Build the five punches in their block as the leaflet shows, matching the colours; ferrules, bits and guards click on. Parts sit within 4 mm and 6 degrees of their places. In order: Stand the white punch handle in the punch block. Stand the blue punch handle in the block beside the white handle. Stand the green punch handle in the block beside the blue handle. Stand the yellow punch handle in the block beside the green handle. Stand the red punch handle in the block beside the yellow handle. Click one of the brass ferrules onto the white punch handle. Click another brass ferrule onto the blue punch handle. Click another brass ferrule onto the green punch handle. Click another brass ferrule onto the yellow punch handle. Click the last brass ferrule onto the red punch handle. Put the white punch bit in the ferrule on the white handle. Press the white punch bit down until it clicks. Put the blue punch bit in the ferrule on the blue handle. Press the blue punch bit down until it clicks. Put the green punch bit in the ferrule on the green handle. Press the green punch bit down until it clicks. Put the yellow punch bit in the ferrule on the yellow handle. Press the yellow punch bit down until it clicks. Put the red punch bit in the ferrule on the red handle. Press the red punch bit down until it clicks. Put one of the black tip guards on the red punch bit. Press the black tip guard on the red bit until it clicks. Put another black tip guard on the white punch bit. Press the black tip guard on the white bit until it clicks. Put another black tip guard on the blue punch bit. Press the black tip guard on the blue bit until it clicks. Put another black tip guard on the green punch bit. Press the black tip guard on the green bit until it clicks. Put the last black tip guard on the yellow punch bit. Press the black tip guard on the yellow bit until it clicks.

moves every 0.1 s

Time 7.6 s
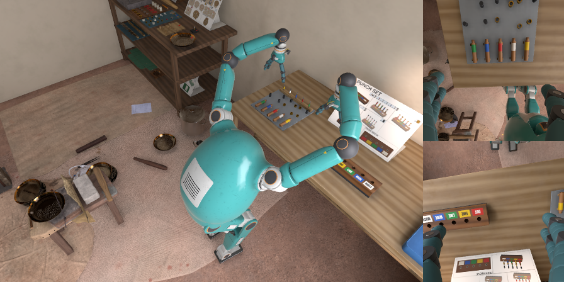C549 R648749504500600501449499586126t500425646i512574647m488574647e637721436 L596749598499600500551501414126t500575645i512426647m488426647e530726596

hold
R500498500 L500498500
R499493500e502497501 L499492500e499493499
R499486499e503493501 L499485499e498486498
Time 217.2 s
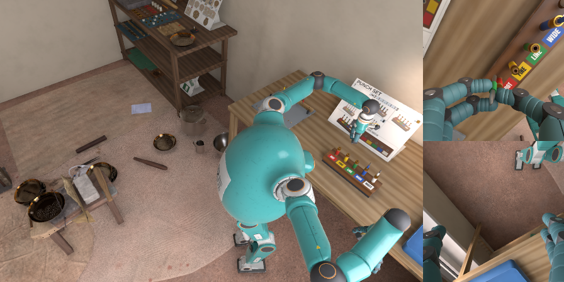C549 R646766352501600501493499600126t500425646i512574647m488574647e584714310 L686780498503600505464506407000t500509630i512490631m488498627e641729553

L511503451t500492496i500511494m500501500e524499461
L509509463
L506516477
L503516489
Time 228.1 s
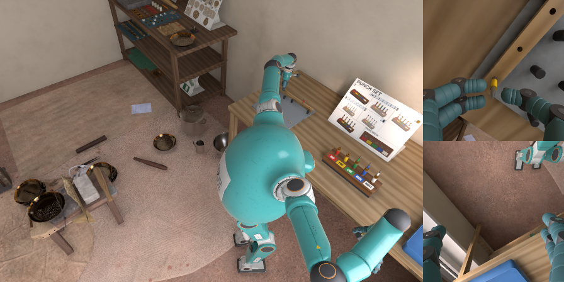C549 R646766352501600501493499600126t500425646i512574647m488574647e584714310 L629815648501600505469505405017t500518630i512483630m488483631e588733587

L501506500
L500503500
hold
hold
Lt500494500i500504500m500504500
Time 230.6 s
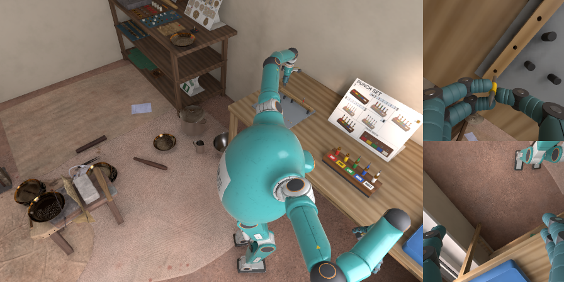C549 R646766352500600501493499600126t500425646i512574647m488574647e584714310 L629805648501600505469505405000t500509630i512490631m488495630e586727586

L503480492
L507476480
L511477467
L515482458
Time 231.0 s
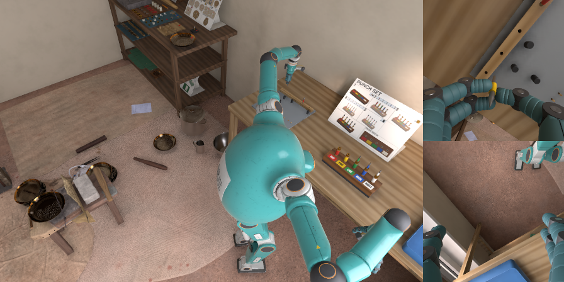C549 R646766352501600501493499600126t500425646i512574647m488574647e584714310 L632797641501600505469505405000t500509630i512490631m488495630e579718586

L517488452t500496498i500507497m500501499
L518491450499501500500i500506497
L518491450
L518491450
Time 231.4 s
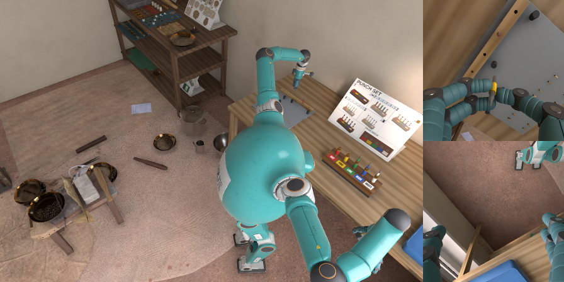C549 R646766352500600501493499600126t500425646i512574647m488574647e584714310 L640791617501600505468506405000t500509630i512490631m488496629e573712584

L517491451
L518491450t500497498
L518492450500501500500t500496498
L518492450t500497498
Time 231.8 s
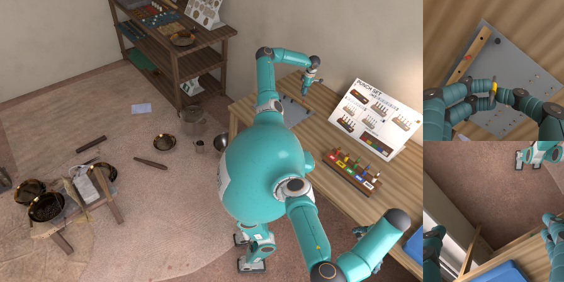C549 R646766352500600501493499600126t500425646i512574647m488574647e584714310 L647787595501600506468506405000t500509630i512490631m488496629e574711583

L518491450
L518491451
L518492451499501500500
L518493450
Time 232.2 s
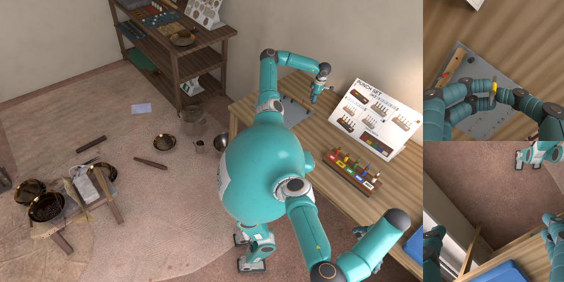C549 R646766352500600501493499600126t500425646i512574647m488574647e584714310 L655783573502600506467506406000t500509630i512490631m488496629e581714584

L517493450e528509499
L517495450
L518497449500501499500
L518499449
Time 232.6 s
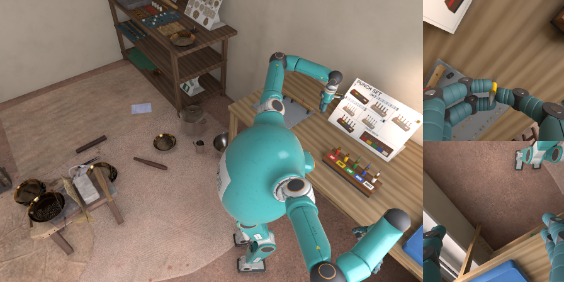C549 R646766352501600501493499600126t500425646i512574647m488574647e584715310 L662780551502600506466506406000t500509630i512490631m488496629e595719583

L518500449
L518500450
L518500450500501500500
L518500449
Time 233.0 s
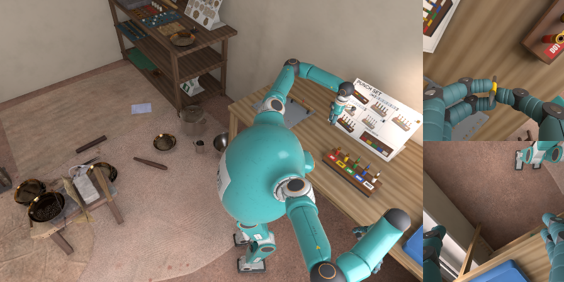C549 R646766352501600501493499600126t500425646i512574647m488574647e584715310 L669780531503600506466507406000t500509630i512490631m488496629e614726577

L518500449e543506472
L518501450
L518500449500501500500
L517502449500501500500
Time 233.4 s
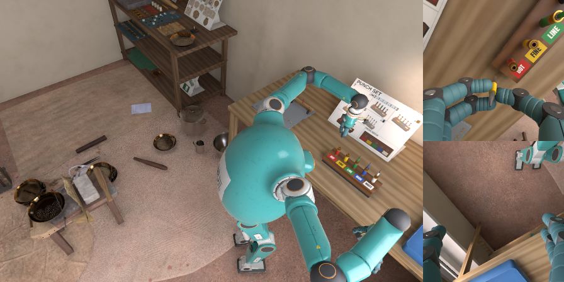C549 R646766352500600501493499600126t500425646i512574647m488574647e584714310 L677780506502600507465507407000t500509630i512490631m488496629e633729563

L517502453
L513510463
L508516476
L504516489i500507496
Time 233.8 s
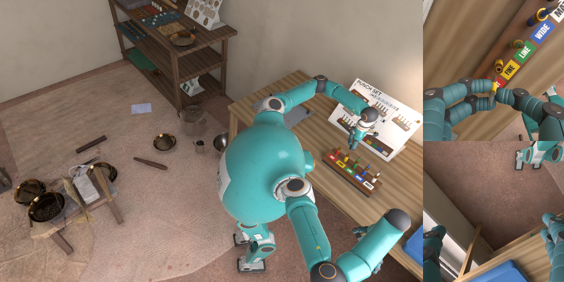C549 R646766352500600501493499600126t500425646i512574647m488574647e584714310 L683784489502600507464508407000t500509630i512490631m488496629e643732550

L501511497
L500506500
hold
hold
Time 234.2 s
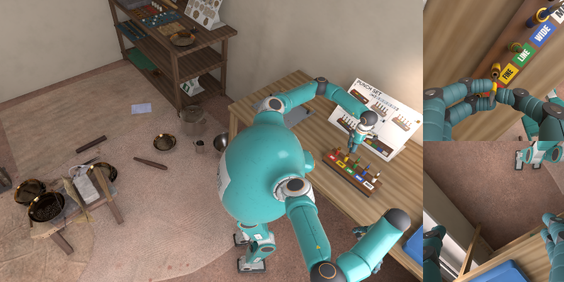C549 R646766352501600501493499600126t500425646i512574647m488574647e584714310 L683787488503600507464507407000t500510630i512491631m488496629e644734549

hold
L500501501
L500503501
L500505500
L500506500
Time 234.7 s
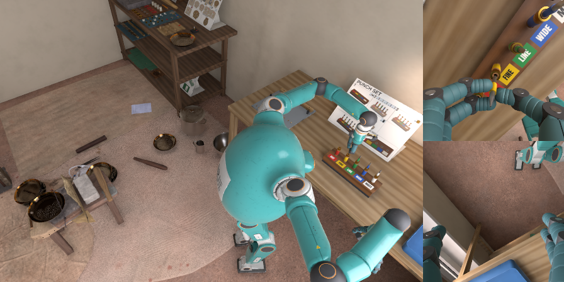C549 R646766352501600501493499600126t500425646i512574647m488574647e584714310 L683789489503600507464507407000t500510630i512491631m488496629e643734550

L500506500
L500506500
L500505500
L500505500
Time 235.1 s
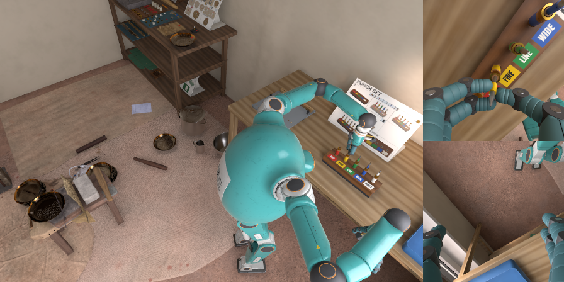C549 R646766352501600501493499600126t500425646i512574647m488574647e584714310 L683791489503600507464507407000t500510630i512491631m488496629e643735550

L500506500
L500506500
L500505500
L500505500
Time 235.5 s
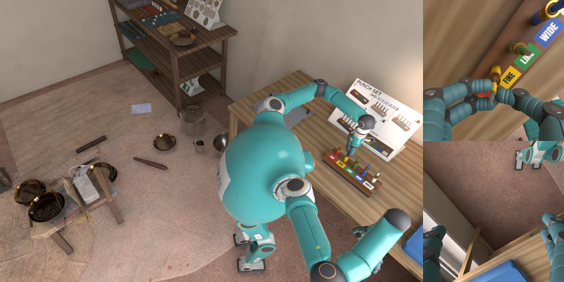C549 R646766352501600501493499600126t500425646i512574647m488574647e584714310 L683794489503600507464507407000t500510630i512491631m488496629e643737550

L500506500
L500506500
L500505500
L500505500
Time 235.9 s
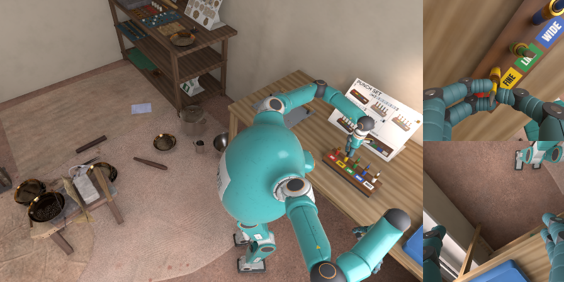C549 R646766352501600501493499600126t500425646i512574647m488574647e584714310 L683796489503600507464507407000t500510630i512491631m488496629e643738550

L500504500t500497499
L500499500t500496499i500507496
Li500507496
Lt500496498
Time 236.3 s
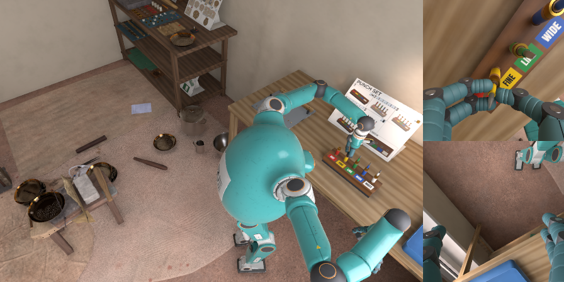C549 R646766352500600501493499600126t500425646i512574647m488574647e584714310 L683796488503600507464507407000t500509630i512491631m488496629e643738550

Lm500501500
hold
hold
L500500501t500498499i500505497
Lt500499500i500501500
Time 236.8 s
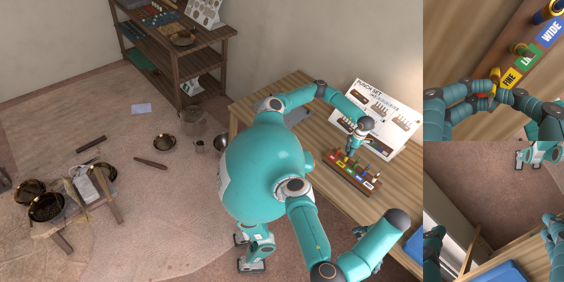C549 R646766352501600501493499600126t500425646i512574647m488574647e584714310 L683796489503600507464507407000t500509630i512491631m488497629e643738550

Lt500501500i500499500m500498500
Lt500503500i500497500m500497500
Lt500504500i500496500m500495500
Lt500506500i500495500m500492501
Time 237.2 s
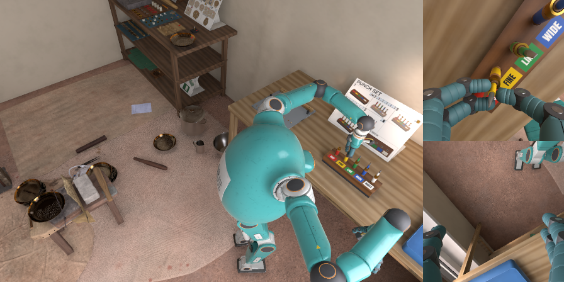C549 R646766352501600501493499600126t500425646i512574647m488574647e584714310 L683796489503600507464507407003t500512630i512488631m488494629e643738550

Li500497499m500492501
Lt500502499m500494501
Lm500497501
hold
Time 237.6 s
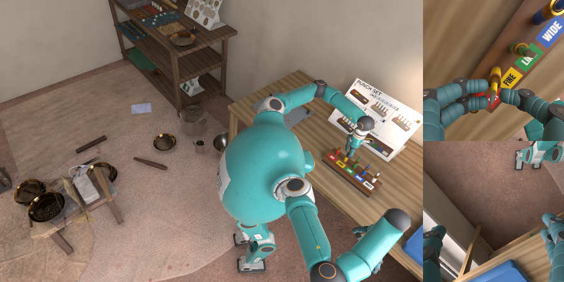C549 R646766352501600501493499600126t500425646i512574647m488574647e584714310 L683796489503600507464507407012t500516629i512485630m488487630e643738550

L500497500m500499501
L500487500
L499479500
L496478500
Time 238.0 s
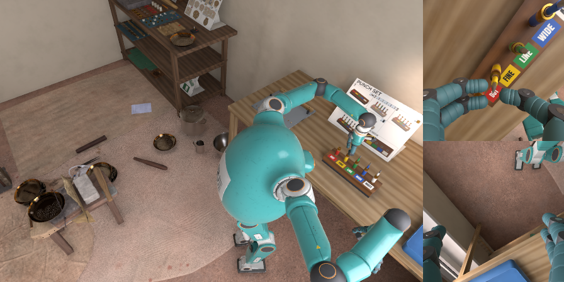C549 R646766352501600501493499600126t500425646i512574647m488574647e584714310 L683790489503600507464507407013t500516629i512485630m488486631e643735550

L494482501499500500500t500495500i500505500m500505500
L496490500498501501500
L499498500i500505500m500505500
L501502500t500497500i500505500m500505500
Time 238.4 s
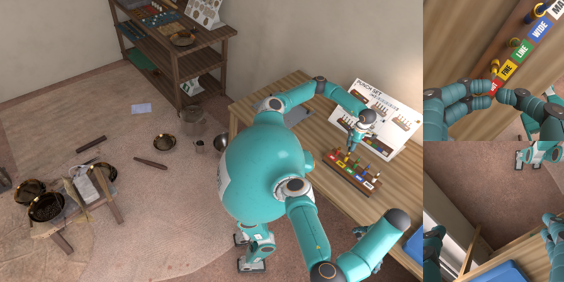C549 R646766352501600501493499600126t500425646i512574647m488574647e584714310 L681786489502600505464505407004t500511629i512490630m488490631e642733551

L500505500t500497500i500505500m500505500
L500510500t500497500i500505500m500504500
L500514500t500496500
L500517501t500500499i500499501m500501499
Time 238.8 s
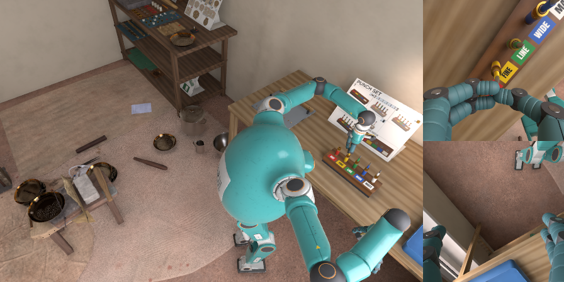C549 R646766352501600501493499600126t500425646i512574647m488574647e584714310 L682789489503600505464505407000t500508629i512499625m488495631e642735551

L499518501t500499499i500498504m500502499
L499516501i500496506
L499509500
L498494499
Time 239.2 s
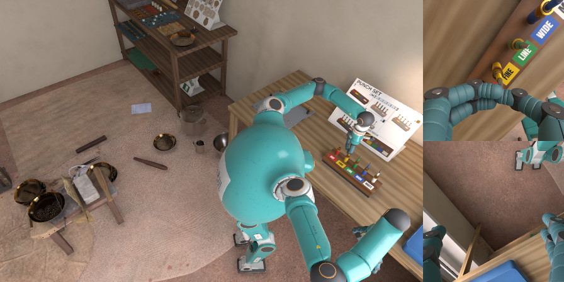C549 R646766352500600501493499600126t500425646i512574647m488574647e584714310 L681791489503600504464505407000t500508629i512501620m488497630e642736552

L498484499501500501500
L500487500
L500494500i500498503
Lt500497498i500501500m500502499
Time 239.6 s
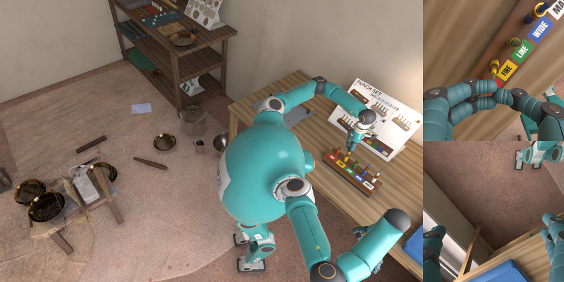C549 R646766352501600501493499600126t500425646i512574647m488574647e584714310 L681786489502600505464505407000t500508629i512496629m488497630e642734551

Lt500494496i500504498m500505497
L500498501
L499490504t500500499i500498500m500499499
L498486511t500508502i500490502m500490501
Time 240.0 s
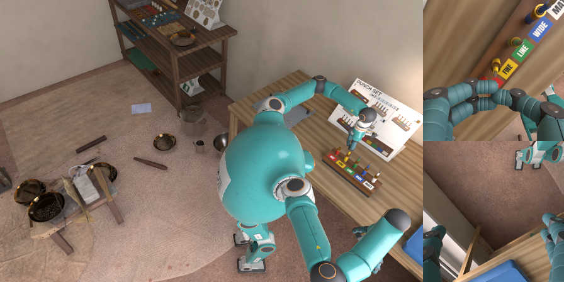C549 R646766352501600501493499600126t500425646i512574647m488574647e584714310 L681785490502600505464505407000t500506628i512497629m488498629e642733552

L494493527t500512503i500487502m500486502
L491501541t500510502
L489506548
L489507549500499500500m500497500
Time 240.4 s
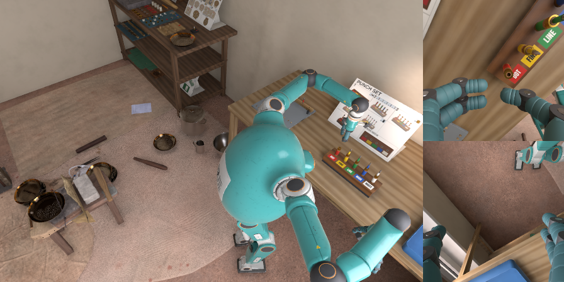C549 R646766352501600501493499600126t500425646i512574647m488574647e584714310 L677784508502600505464505407016t500517630i512484631m488484631e632731563

L489507549
L488506550i500499500
L488506550
L489507550
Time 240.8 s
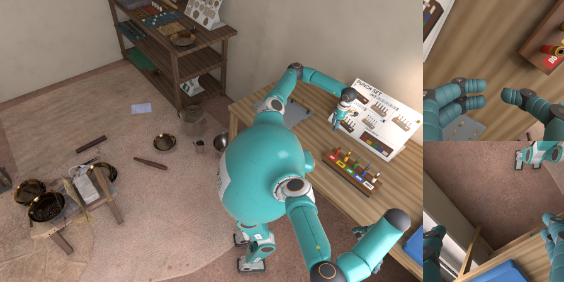C549 R646766352501600501493499600126t500425646i512574647m488574647e584714310 L673787528502600505465505407017t500518630i512484631m488483631e616730576

L489507549
L489507550
L489506550e467487511
L489506550
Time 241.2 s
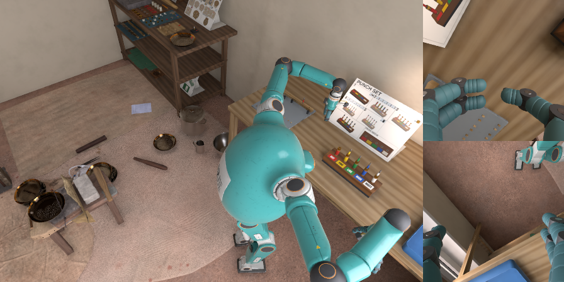C549 R646766352501600501493499600126t500425646i512574647m488574647e584714310 L669790550502600504465505407017t500518630i512483631m488483631e601725582

L489506550
L489508549500499501500
L489507550
L488506549
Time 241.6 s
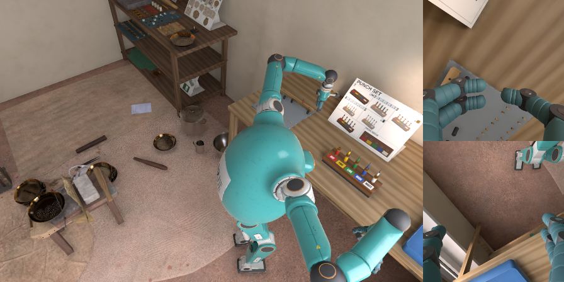C549 R646766352501600501493499600126t500425646i512574647m488574647e584714310 L663793575501600504466504406017t500518630i512483631m488483631e591722585

L488506549
L489506549
L489507550
L489507550
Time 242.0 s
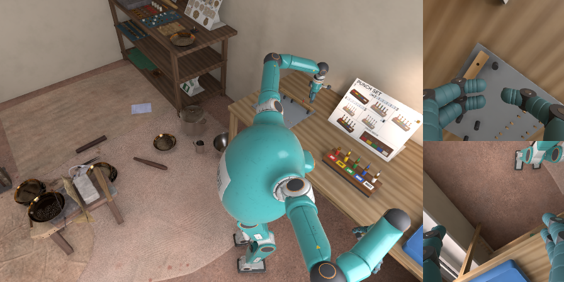C549 R646766352501600501493499600126t500425646i512574647m488574647e584714310 L659796597501600504466504406017t500518630i512483631m488483631e585721585

L489507549501499500500
L490510545
L493517532
L496521518
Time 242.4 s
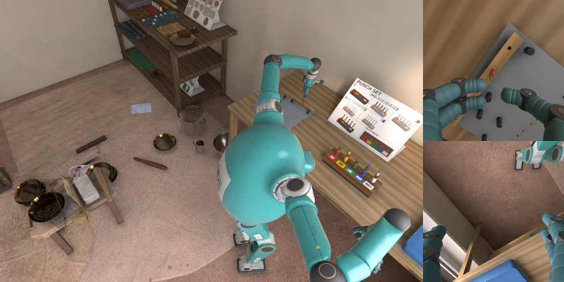C549 R646766352501600501493499600126t500425646i512574647m488574647e584714310 L655801613501600504466504406017t500518630i512483631m488483631e586723586

L499517507
L499509502
L500504500
hold
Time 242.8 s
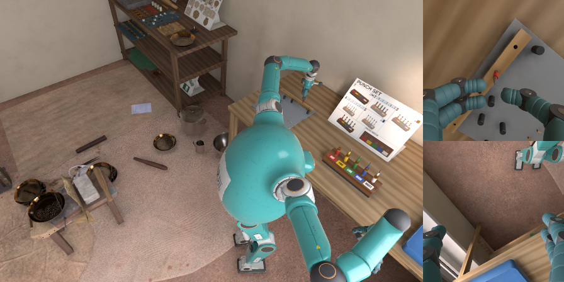C549 R646766352501600501493499600126t500425646i512574647m488574647e584714310 L655806615502600504466505406017t500518630i512483631m488483631e587726586

hold
hold
L500504500
L500509499
L499514499500501500500
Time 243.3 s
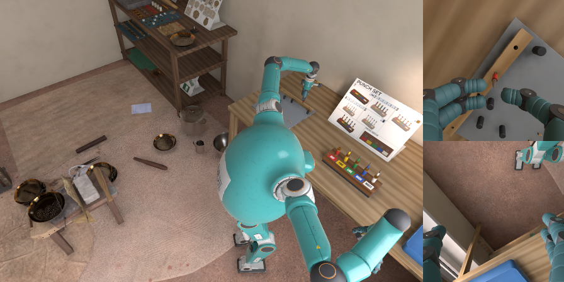C549 R646766352501600501493499600126t500425646i512574647m488574647e584714310 L655808614501600504466505406017t500518630i512483631m488483631e587726586

L499517500
L500517500
L500514500
L500510500
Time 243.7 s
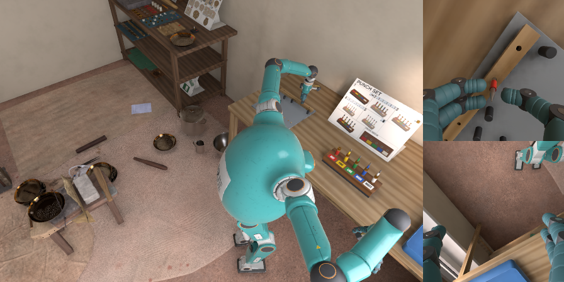C549 R646766352500600501493499600126t500425646i512574647m488574647e584714310 L655815614501600504466504406017t500518630i512483631m488483631e588729586

L500506500e502498499
Le501497499
hold
hold
